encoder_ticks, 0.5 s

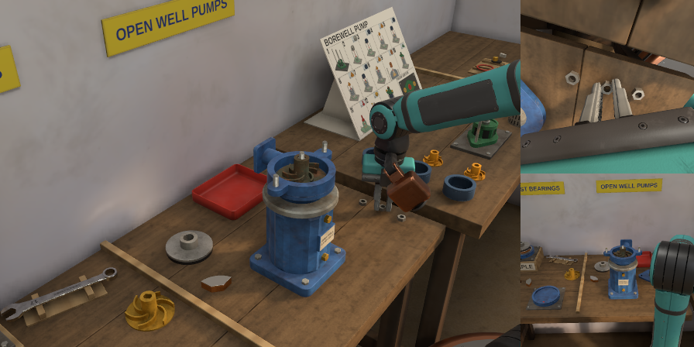R joints 42 -11 133 0 58 -138, 376 -280 759, 0 0 -100, -99 -11 0, 16. Camera 348 779 1480, 25 -81 -53, -96 -29 -1
2522,1922,3558,2050,2713,475,16

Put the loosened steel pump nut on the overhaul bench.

2520,1925,3563,2049,2704,476,27
